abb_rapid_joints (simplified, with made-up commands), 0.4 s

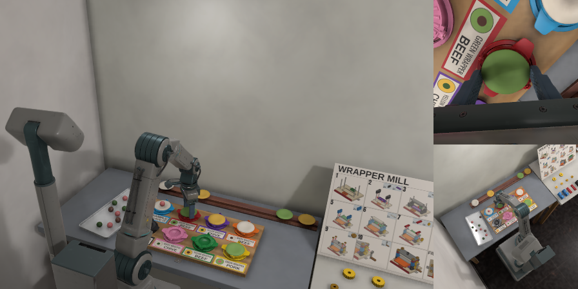R joints 9 18 8 115 -3 47 51, 492 -18 47, 0 0 -100, 76 65 0, 70. Torso joints 481. Base. Camera -743 -559 1071, 84 29 -46, 34 -94 3
MoveAbsJ [8.7,17.8,7.6,115.4,-3.5,47.2,50.7], v10, fine, tool0;
g_MoveTo 70.0;
Set_torso [480.8];
Set_base [0.0,0.0,0.0];

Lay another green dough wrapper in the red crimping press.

MoveAbsJ [8.7,17.8,7.6,115.2,-3.5,47.3,50.7], v10, fine, tool0;
g_MoveTo 81.0;
